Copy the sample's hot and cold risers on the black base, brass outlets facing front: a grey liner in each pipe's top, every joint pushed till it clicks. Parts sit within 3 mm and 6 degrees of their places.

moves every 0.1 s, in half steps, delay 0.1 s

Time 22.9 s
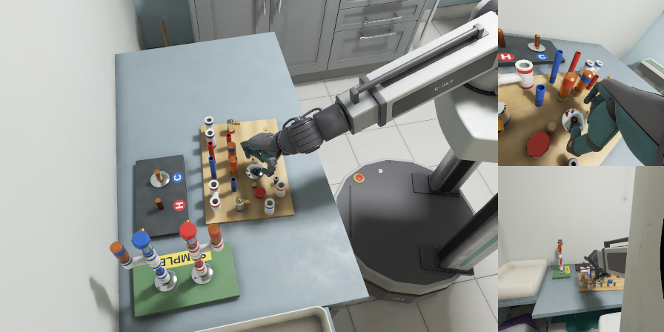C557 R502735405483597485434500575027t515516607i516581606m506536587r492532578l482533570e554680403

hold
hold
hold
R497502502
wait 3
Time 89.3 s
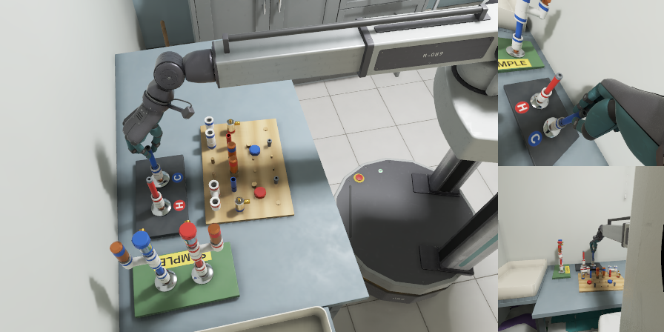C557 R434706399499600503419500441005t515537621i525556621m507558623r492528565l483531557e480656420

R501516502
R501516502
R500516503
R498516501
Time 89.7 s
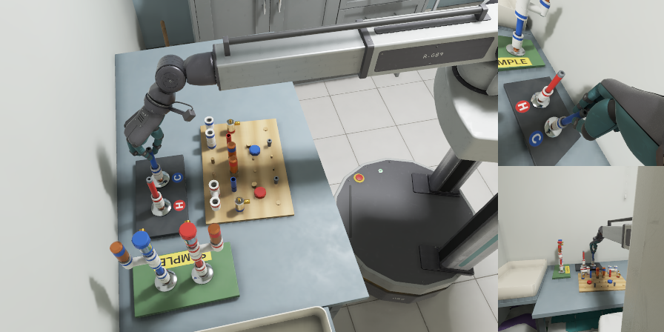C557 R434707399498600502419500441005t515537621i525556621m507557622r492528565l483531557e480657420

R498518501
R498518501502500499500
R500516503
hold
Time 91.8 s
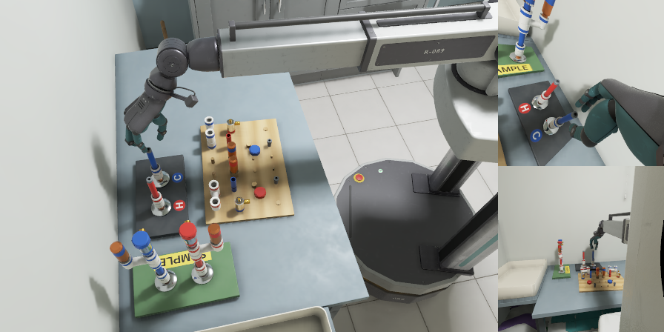C557 R441695401499600503419501441034t515523622i524572623m506572623r492530574l483530565e487646422

R592518532497500500500r499501503l500502504
R592528532r499501503
R589530532498500497500l500501502
R590530534l500500502
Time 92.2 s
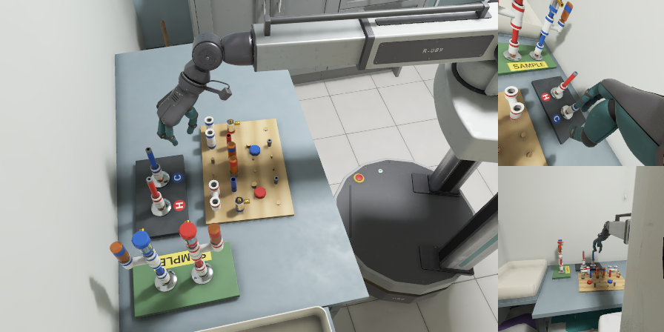C557 R460700407499600501419500441034t515523622i524572623m506572623r491531578l482532569e506650428

R590530531498500497500
R590532531
R582536530
R572544527500500497500
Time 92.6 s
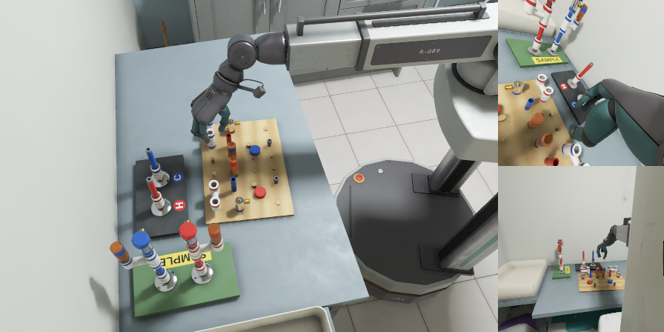C557 R479707414499600500419500441034t515523622i524572623m506572623r491531579l482532570e525656434

R545546515
R519542508
R504524505499500498500
R500508503
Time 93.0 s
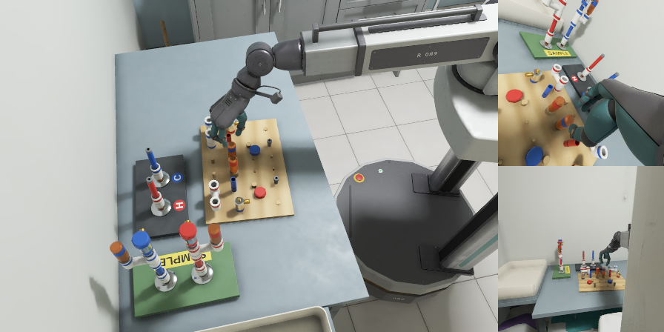C557 R485715416500600500419500441034t515523622i524572623m506572623r491531579l482532570e530663436

hold
hold
hold
R498520501
R498540501
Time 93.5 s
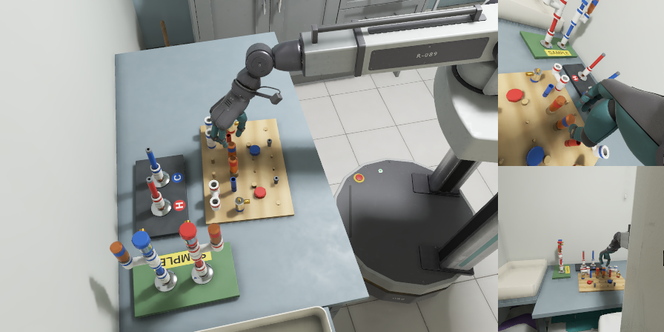C557 R485716416501600500419500441034t515523622i524572623m506572623r491531579l482532570e530664436

R498542501501500502500
R498532501
R498516501500500500500
R498506501
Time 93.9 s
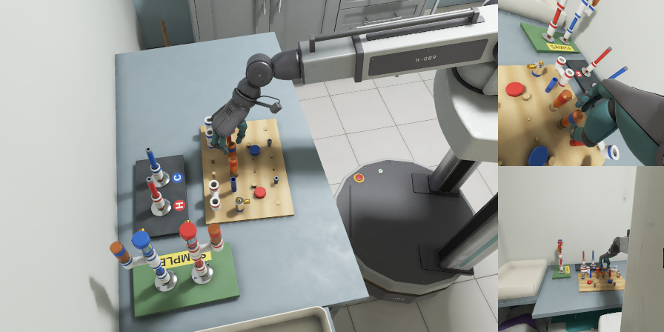C557 R485723416500600500419500441034t515523622i524572623m506572623r491531579l482532570e530670436

hold
hold
Rt500501500m500498500
R500502503t500505500i500497500m500495500
Rm500495500
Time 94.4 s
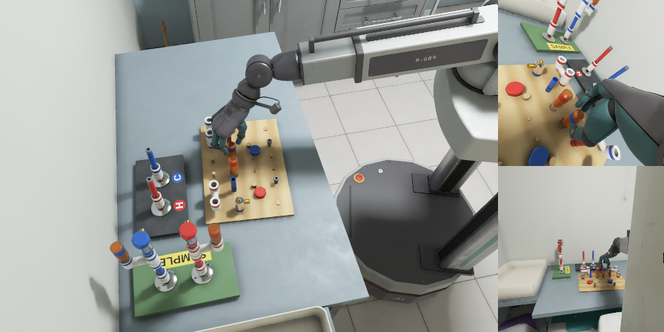C557 R485724416500600500419500441031t515525622i524571623m506570623r491531579l482532570e530670436

Rt500504500i500497500m500495500
Rt500504500i500497500m500495500
Rm500495500
Rt500504500i500497500m500495500
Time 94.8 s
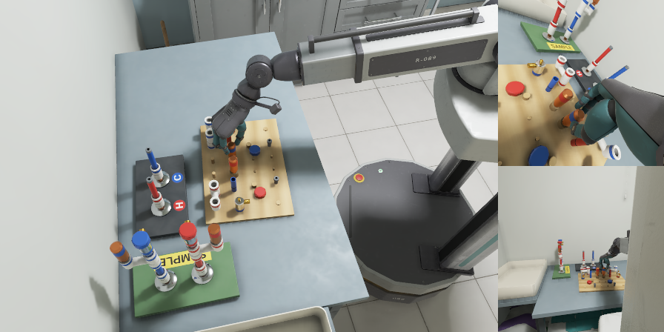C557 R485724416500600500419500441021t515529622i524567623m506564623r491531579l482532570e530670436

Rt500499500i500497500m500499499
Ri500497500m500500499
Ri500497500
Ri500497500
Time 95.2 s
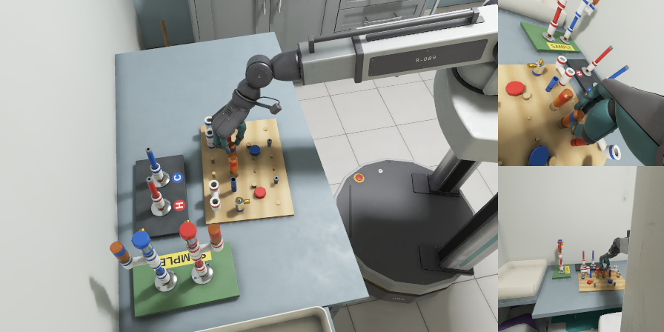C557 R485724416500600500419500441020t515528622i524564623m506563623r491531579l482532570e530670436

Ri500496500
Rt500506499i500499500m500498500r500500499
Rt501512496i499497499m500495498r500499496l501500498
Rt501511497m500496499l502499496
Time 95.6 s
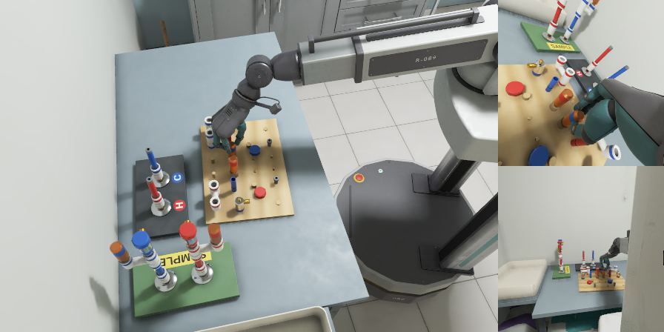C557 R485724416500600500419500441018t515530622i524563623m506563623r491531578l482532569e530670436

Rt501511497i499495499m500495498r500499496
R498486501t501514495i499492498m499493497r500499496l502499496
R498464501t501514495i499491498m499492497r500499496l501499496
R497436505t501515495i498490498m500491497r500499496l501499496
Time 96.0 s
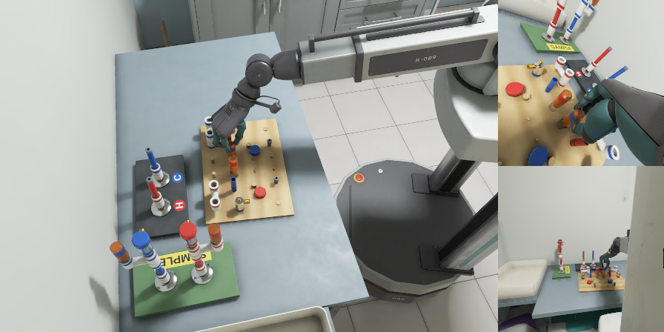C557 R485720416500600500419500441016t515531621i524563623m506562622r491530573l484530564e530667436

R491412515t502515495r500499496l501500496
R479408532t502518494i498489497m500491496r500499496
R465416553t503521492m499490495r500499496l500500498
R455428569t503523491i498488497m499489495r500499496l500500498
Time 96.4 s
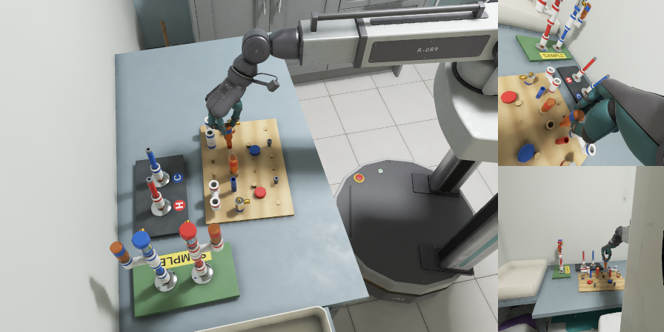C557 R481702422500600500419500441016t515531622i523562623m506561622r491529569l484530559e526652441

R449442578r500500496
R448464579r500500496l500501499
R449488578
R460512562
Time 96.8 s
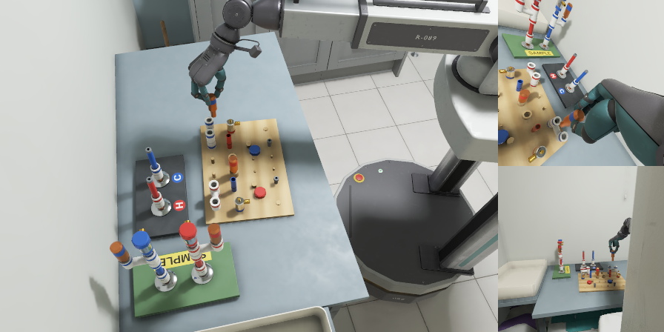C557 R470694438500600500419500441016t515531622i523562623m506561622r492528566l483531557e515645454

R479534534r500500497
R493536511
R500520503
hold
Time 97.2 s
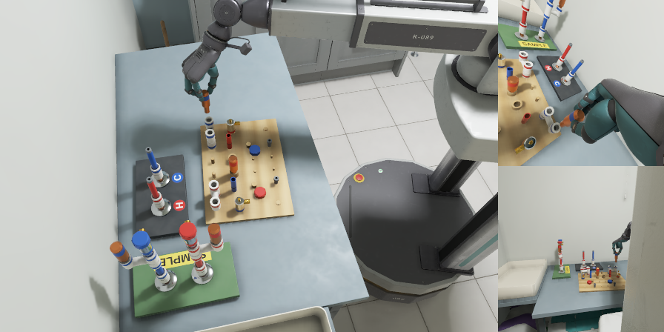C557 R468700442500600500419500441016t515531622i523562623m506561622r492528565l483531556e513650458

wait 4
R498500501
hold
R500500500
R500500500
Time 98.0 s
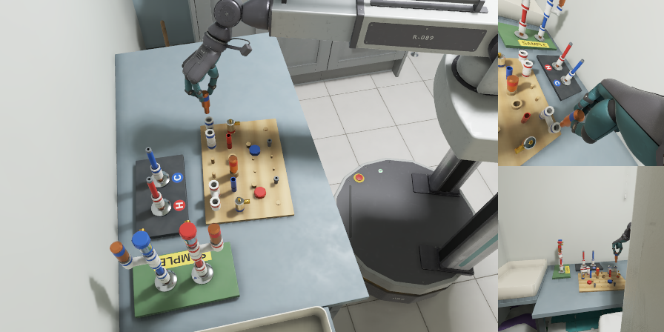C557 R468700442500600500419500441016t515531622i523562623m506561622r492528565l483531556e513650458

hold
R498502501
R500514503497500500500
R501528504494500499500
R501536507
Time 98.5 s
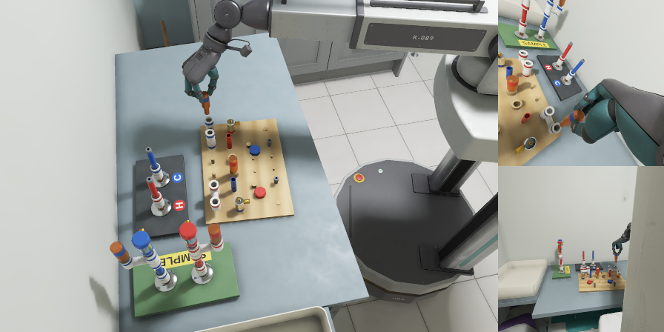C557 R468702442500600499419500441016t515531622i523562623m506561622r492528565l483531556e513653459

R499534506497500500500
R500528503
R500518503
R501508502
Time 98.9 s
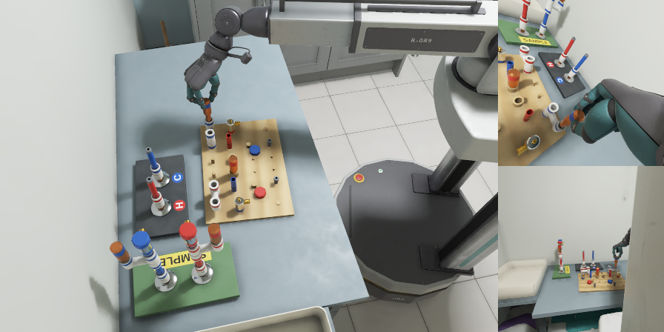C557 R468709443501600497419499441016t515531622i523562623m506561622r492528565l483531556e512659460

hold
hold
R498500501
R498502501t503527488i498486496m500488495r500501498
R498510501t504532484i498483494m499486493
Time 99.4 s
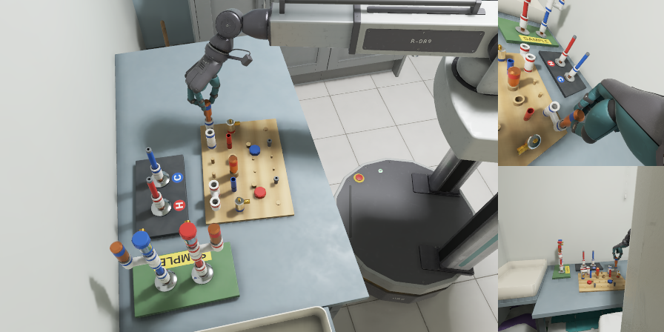C557 R468709443501600497419499441016t515531622i523562623m506561622r492528565l483531556e513659460

R501518502t504533484i498482494m499485493
R501522502
R500520503m500484492
R498522501
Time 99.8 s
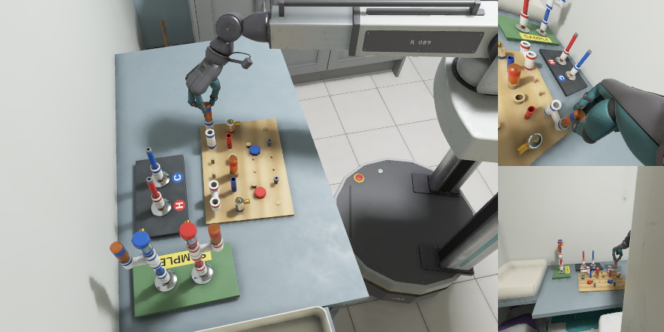C557 R468712443500600497419499441014t515532621i525562623m506561622r492529564l483531556e513662460

R498520501
R498516501
R498516501
R498516501
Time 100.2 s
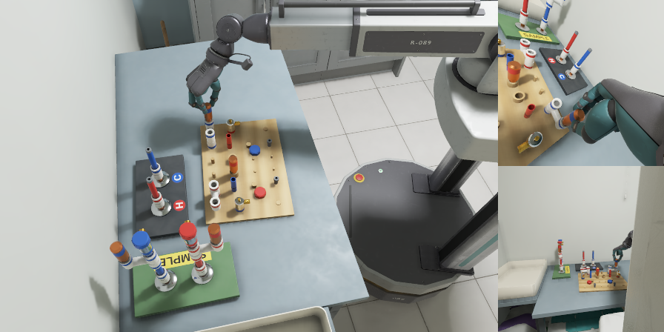C557 R468714443500600497419499441014t514532621i526561622m507561622r492529564l483531556e513663460

R498516501
R498518504t506532484
R498520504
R500520503
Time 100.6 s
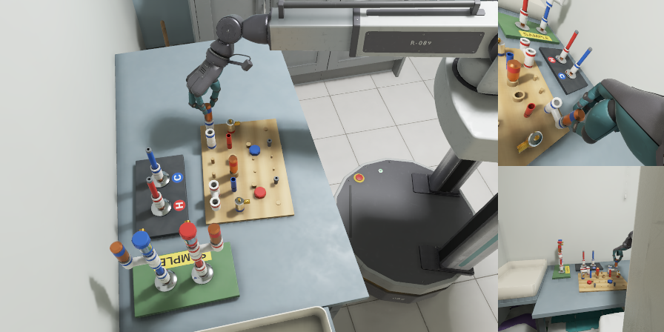C557 R468714444500600497419498441014t514532621i526561623m507561622r492529564l483531556e512664461

R498522501
hold
hold
hold
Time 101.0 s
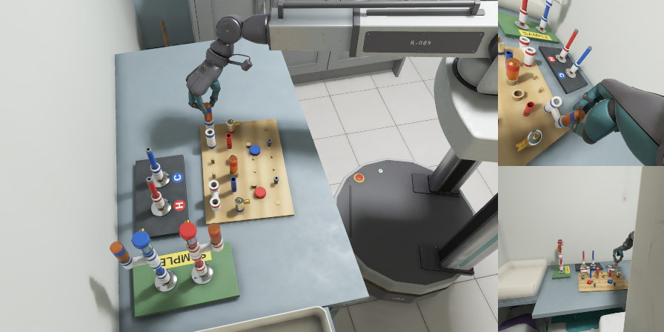C557 R468715444500600497419498441014t514531621i526560622m507561622r492529564l483531556e512664461

R501508494t503518494i497492498m499492497r500500499
R501498489t501500500i500501500m500501500r500500499l500500499
R500498490t500499500r499500500l500500499
R501500494r499500500l500500501
Ri500501500m500501500r500500501l500500501
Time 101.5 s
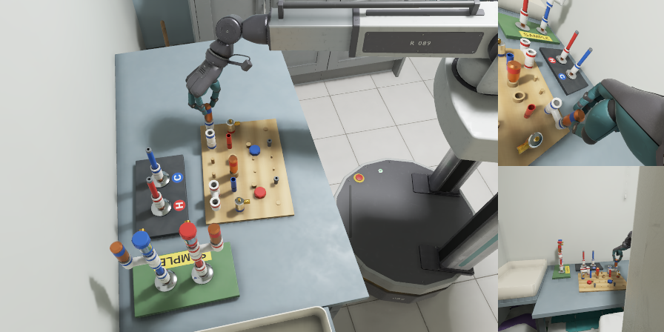C557 R468714443501600497419499441018t514529622i526562623m507562622r492529564l483531556e512663460

R502500496t500500499r501500500
R510502480t501496499i500505500m500505500
R519502457t501492500i500509500m500511500r500500504l500500505
R532500431502500499500t502493500i499508500m500511500r499502509l500500509
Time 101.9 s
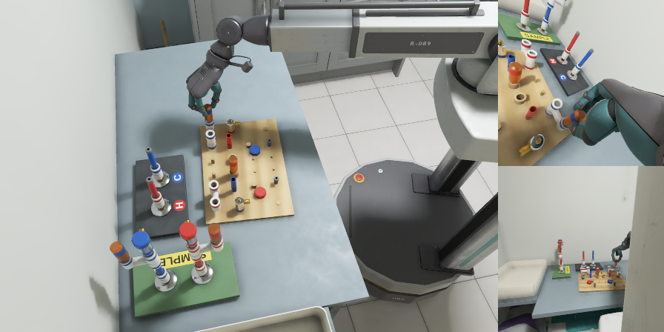C557 R469714439501600497419499441024t514526621i526565623m507566622r493529565l483531557e515663455

R540494412t501497501m500505501l500499508
R546492403503500500500t500501501m500500501r499501506l500501507
R546492403i499500500r500501503
R546492403r500501503l500502504
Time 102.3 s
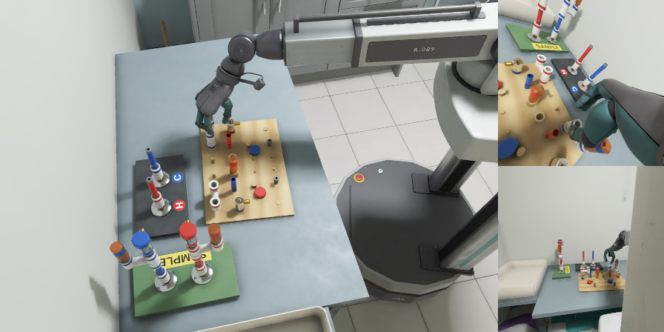C557 R478713421501600499419500441035t515522622i525572623m507573623r491530575l482531566e524661438

R542494408502498499500r500501502
R532506431l500501502
R519516460l500500502
R509514483
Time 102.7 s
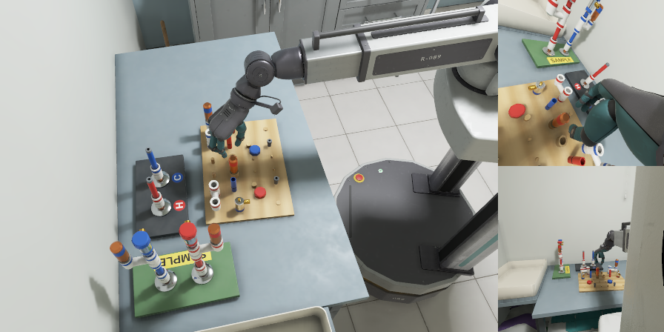C557 R486713403501600501419501441034t515523622i524572623m507572623r491532578l482532569e531662425

hold
hold
hold
hold
R496522508498500501500
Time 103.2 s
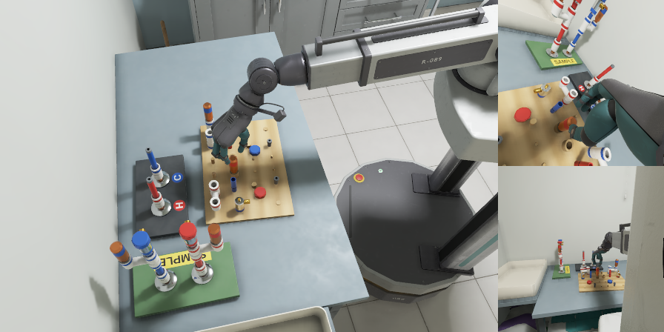C557 R487715402501600500420501441034t515523622i524572623m507572623r491532578l482532570e531662424

R494540512
R496542511
R498534507
R500520503501500502500
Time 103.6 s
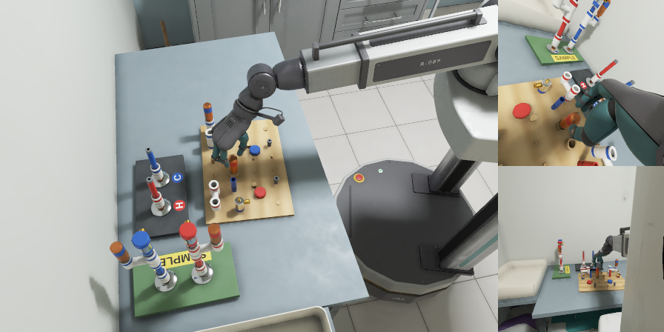C557 R486722403501600500420500441034t515523622i524572623m507572623r491532578l482532570e531669426

hold
hold
hold
Rt500504500i500499501m500496500
R498502501t500506500i500497501m500495500
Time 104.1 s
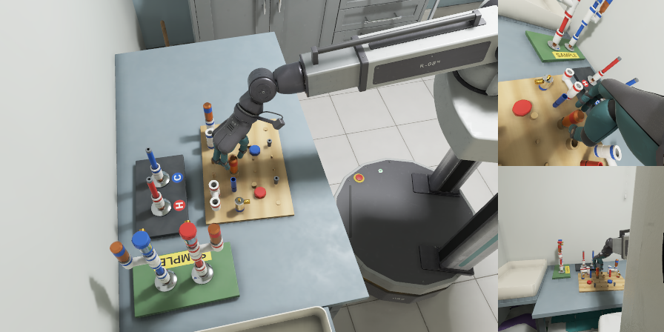C557 R486724403500600500420500441034t515523622i524572623m507572623r491532578l482532570e531670426

Ri500496500m500494500
Rt500505500i500493500m500494500
Rt500505500i500491499m500494500
Rt500505500m500494500
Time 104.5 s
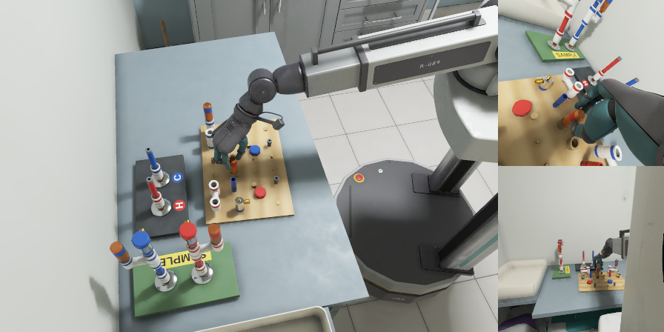C557 R486724403500600500420500441021t515529622i524566623m507565623r491532578l482532570e531670426

Rt500501500i500499500m500499500
Rt501510496i499497499m499496498r500499499l501500499
Rt502519493i498493499m499493497r500499496l501499497
Rt503523491i498489497m499489495l502499496
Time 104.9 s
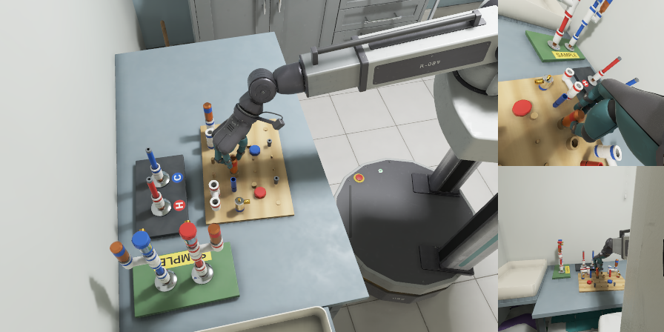C557 R486724403500600500420500441017t515531622i524563623m506563623r492531578l482532569e531670426

Rt502521492i498488497r500499496l502499496
Ri498487497m500488495r500499496l502500496
Rr500499496l501499496
Rr500499496l501499496
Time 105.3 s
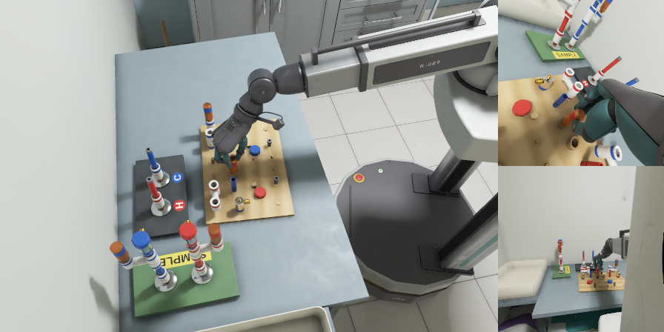C557 R486724403500600500420500441016t515532622i524562623m507562623r492530573l484531564e531670426

R500494503t503523490r500499496l500500496
R500476503t503525490m499488495r500499496
R498452501r500499496
R494424492i498488497r500500496l500501498
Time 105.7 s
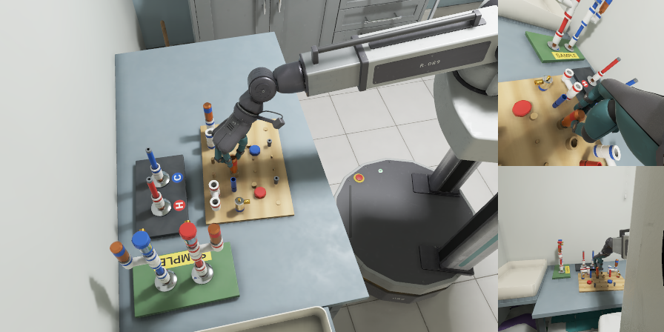C557 R486721403500600500419500441016t515531622i524562623m507562623r492529568l483530559e531666426

R491408479
R482408458r500500496
R475422439
R469434422497502500500
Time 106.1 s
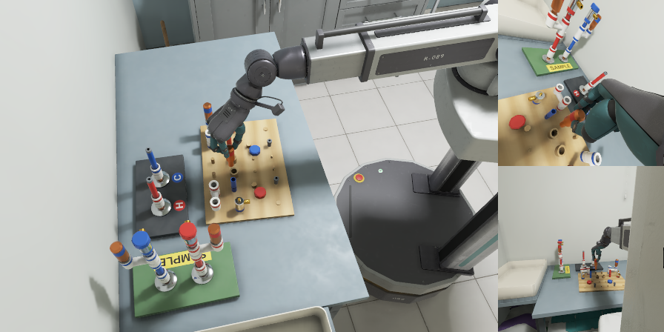C557 R484702397500600500419500441016t514531622i524562623m507562623r492529565l483531557e528651418

R468448414
R467474416
R471500424
R480524452
